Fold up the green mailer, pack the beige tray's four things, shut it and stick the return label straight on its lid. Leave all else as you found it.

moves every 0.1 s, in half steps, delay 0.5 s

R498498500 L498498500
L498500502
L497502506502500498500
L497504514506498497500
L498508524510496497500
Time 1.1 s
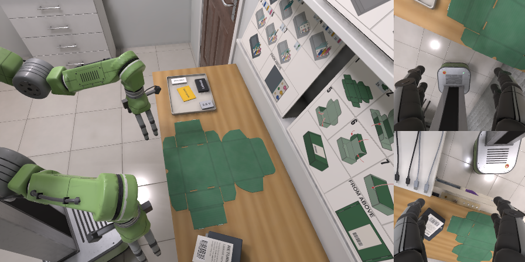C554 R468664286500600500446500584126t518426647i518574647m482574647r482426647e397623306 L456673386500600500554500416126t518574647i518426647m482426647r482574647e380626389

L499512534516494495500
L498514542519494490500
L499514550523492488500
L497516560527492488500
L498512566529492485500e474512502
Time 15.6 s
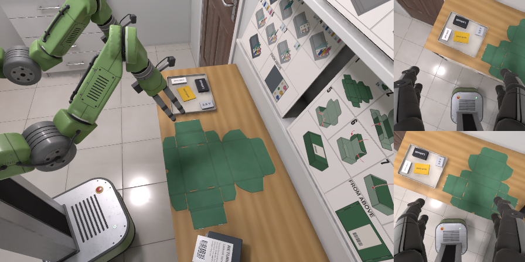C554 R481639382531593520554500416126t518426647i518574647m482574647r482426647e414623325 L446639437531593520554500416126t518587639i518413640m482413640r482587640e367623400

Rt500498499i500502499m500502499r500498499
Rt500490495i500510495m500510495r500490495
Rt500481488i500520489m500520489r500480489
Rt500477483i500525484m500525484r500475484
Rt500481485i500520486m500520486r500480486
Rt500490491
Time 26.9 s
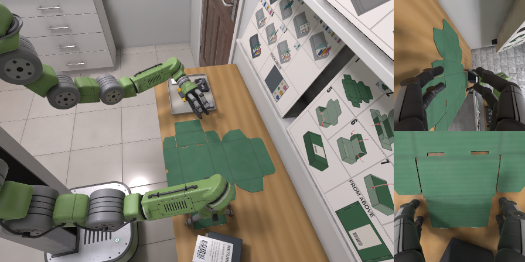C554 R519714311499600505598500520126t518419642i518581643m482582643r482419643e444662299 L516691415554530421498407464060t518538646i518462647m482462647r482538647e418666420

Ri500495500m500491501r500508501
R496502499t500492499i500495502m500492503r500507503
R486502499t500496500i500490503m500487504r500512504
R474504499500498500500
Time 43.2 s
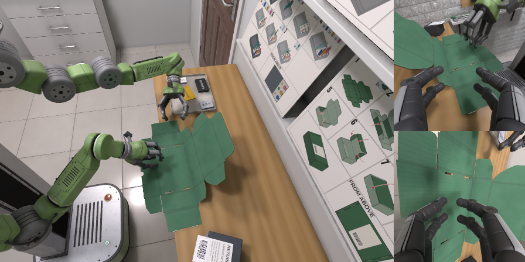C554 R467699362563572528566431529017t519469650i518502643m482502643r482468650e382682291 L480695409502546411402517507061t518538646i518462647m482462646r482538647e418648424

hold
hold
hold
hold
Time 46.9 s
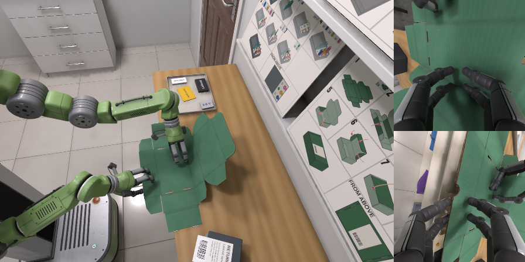C554 R459714343559571539559429539030t518477647i518523647m482523647r482477647e357685281 L491711367520582446473558577013t519511644i518482647m482482646r482512644e403666390

R541450510499532504500r500505498 Lt500517506r500514505
R554458513498526508500t500504499r500507498 Lt500519507r500515505
R560472514496516511500r500509498 Lt500520507r500516505
R558486514496506511500t500505499r500509498 Lt500520506r500516505
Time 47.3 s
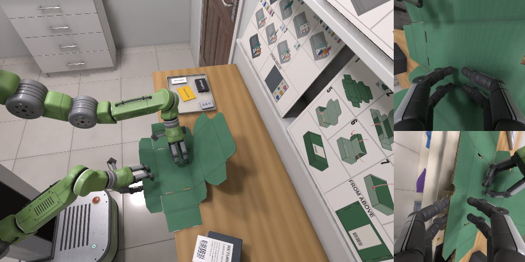C554 R460707342562571533563430533032t518475647i518523647m482523647r482474648e359684281 L491711367520582447474557578012t519510643i518482647m482482646r482512644e403667390

R553500513498500512500t500506498r500509497 Lt499520506r500517505
R547508510498500512500 Lt499521505
R539514508496500509500r500508498 L492528498t499522505r500518504
R533518507496498507500r500508498 Lt500523505r500518504
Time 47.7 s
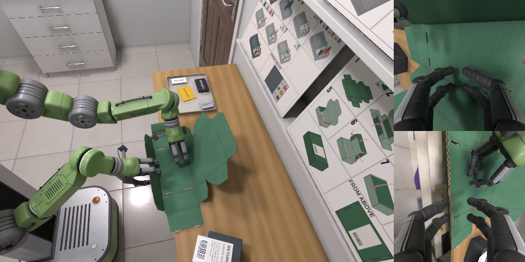C554 R469698344565574519571433520033t518474647i518523647m482523647r482473647e370682289 L492711366520582446474557577014t519512645i518482647m482482646r482514645e403666390

R525520505499498506500t500499501 Lr500518504
R518520504t500498501r500507499 Lt500523505r500518504
R510516502500500502500t500497501 Lr500518504
R508512502 Lt499523505r500518504
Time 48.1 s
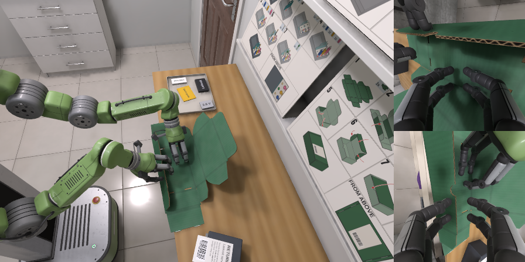C554 R478698346559579516577439520029t518478646i518523647m482523647r482475646e382678297 L492710366521582446474558577016t518514645i518482647m482482646r482515646e403666390

Rr500504500 Lr500518504
R502508500t500497501
R488496498501498494500t500497501r500503501
R469482494502498488500t500497501 Lr500519504
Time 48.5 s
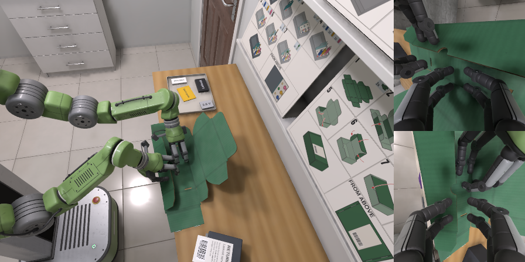C554 R483701347555582515579443521028t518479646i518523647m482523647r482479645e387677299 L492710366521582446474558577017t518515646i518482647m482482646r482517646e403666390

R451478488505498487500t500499500r500501501
R442486486505498485500t500501500
R442502486503498484500r500499501
R447512489503498486500r500499500 Lt499523504r500520504
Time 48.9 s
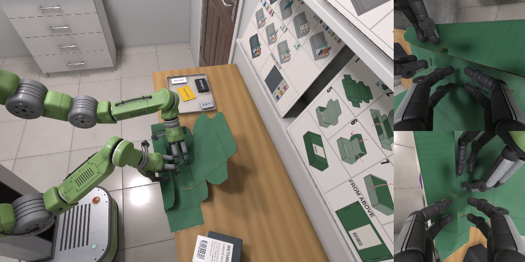C554 R482701347555582515579443521030t518477646i518523647m482523647r482480645e388676300 L492710366521581446474558577018t518516646i518482647m482482646r482517646e404666390

R463504492502496492500r500498500
R480492496501492496500r500497500
R494490499 Lr500520504
hold
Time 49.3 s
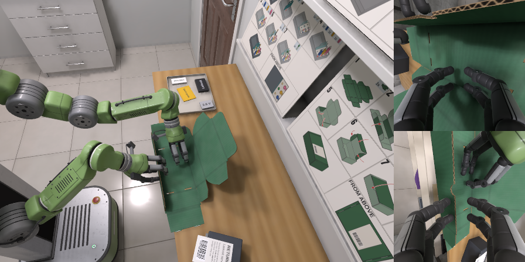C554 R472697345564575518572434520031t518476647i518523647m482523647r482480647e377679293 L492710366521581446474558577018t518516646i518482647m482482646r482517646e403666390

hold
hold
R502502502
hold
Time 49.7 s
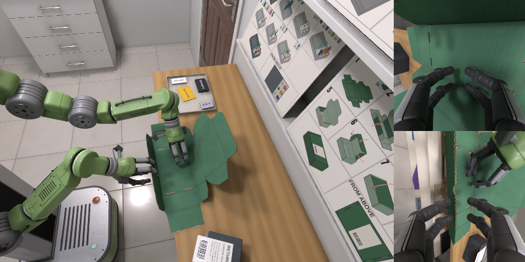C554 R465696343567571521568429521030t518477647i518523647m482523647r482478647e367681287 L492710366521581446474558577019t518517645i518482647m482482646r482518646e403666390

R504506501498502508500t500506500i500494500m500494500r500506500 L491524502r500520504
R506514499494504519500 L493510503499498504500t500521504
R509520498492504527500t500506500i500494500m500494500r500506500 L493496503t500520504
R509520498492504531500t500506500i500494500m500494500r500506500e549488532 L495484505499498504500t500510503i500502500m500501500r500507502
R507518497492504531500t500505500i500494500m500494500r500506500 L495482503500498502500t500492498i500510497m500509497r500486496
R505518497490504531500t500506500i500494500m500494500r500506500 Lt500478493i500520492m500519492r500469489
